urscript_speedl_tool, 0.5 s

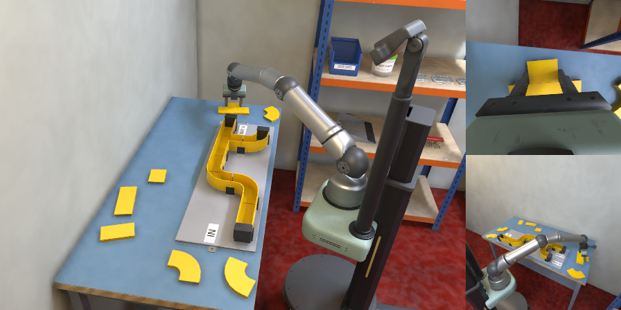R 31 963 1808, -1 96 29, 100 0 1, 59. Base. Camera 980, 2 58 82, 100 -3 0

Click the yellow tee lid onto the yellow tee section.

speedl(in_tool([-0.001, 0.000, -0.049, -0.01, -0.02, 0.08]), a=5)
rq_move(142)
set_base([0.000, 0.000, 0.000])
